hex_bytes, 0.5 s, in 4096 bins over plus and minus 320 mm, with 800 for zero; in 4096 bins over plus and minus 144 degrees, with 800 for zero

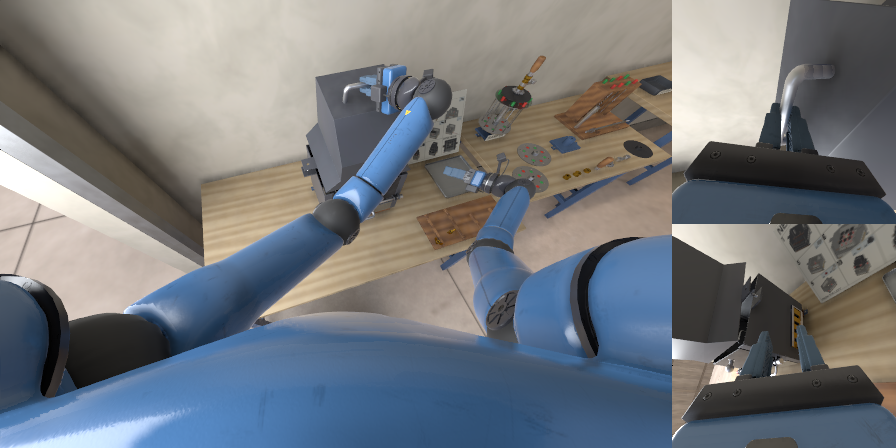R 425 645 569, -67 35 66, 68 63 36, 36. L 82 354 620, -51 31 80, 9 95 -31, 14. Base. Camera 905, 0 88 47, 100 0 0

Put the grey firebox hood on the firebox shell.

8008008008008008009D47F883580E7FC8067FFFFF800800800
